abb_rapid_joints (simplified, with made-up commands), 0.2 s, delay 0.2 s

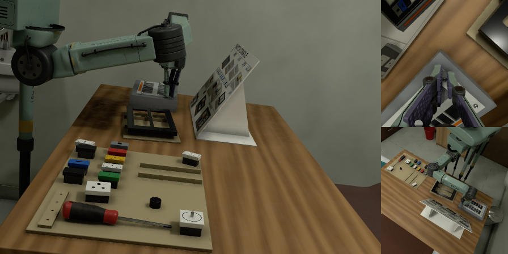R joints -10 106 -85 98 -73 93 -42, 480 444 69, 0 0 -100, -49 -87 0, 7. Torso joints 584. Base. Camera 939 -1144 454, -21 93 -29, 95 26 14
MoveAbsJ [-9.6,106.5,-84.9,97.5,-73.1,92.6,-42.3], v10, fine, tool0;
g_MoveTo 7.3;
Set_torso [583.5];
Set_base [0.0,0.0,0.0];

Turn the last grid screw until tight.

MoveAbsJ [-9.3,109.7,-87.5,98.4,-70.3,89.6,7.8], v80, fine, tool0;
g_MoveTo 0.0;
Set_torso [582.7];
Set_base [-0.1,0.2,0.0];
